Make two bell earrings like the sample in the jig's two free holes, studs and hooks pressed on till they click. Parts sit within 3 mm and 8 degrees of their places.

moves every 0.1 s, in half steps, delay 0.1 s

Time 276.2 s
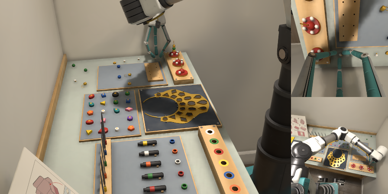C532 R508658596500600500411500545022t500483700i515509700m485509700e494574505

R505522504
R502512501
hold
R503500499
hold
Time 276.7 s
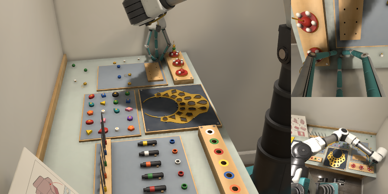C532 R509662596500600500411500545022t500483700i515509700m485509700e495575506

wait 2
Rt500502501i498499501m502499501
hold
Rt500503500i497498500m503498500
Rt500505499i496497499m504497499
Rt500505499m504497499
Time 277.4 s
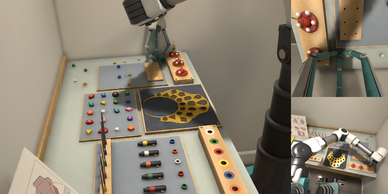C532 R509662597500600500411500545012t500488700i511506700m489506700e495575506

Rt500504500i496498500m504498500
Rt500503500m503498500
Ri496498500m504498500
Ri495498499m505498499
Ri495499498m506499498
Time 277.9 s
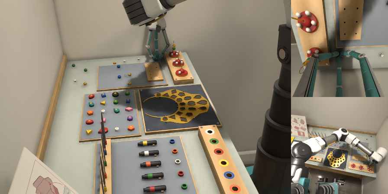C532 R509662597500600500411500545007t500492700i509504701m491504701e495575506

hold
Ri494500498m506500498
Rm507501498
hold
R503486499499500497500
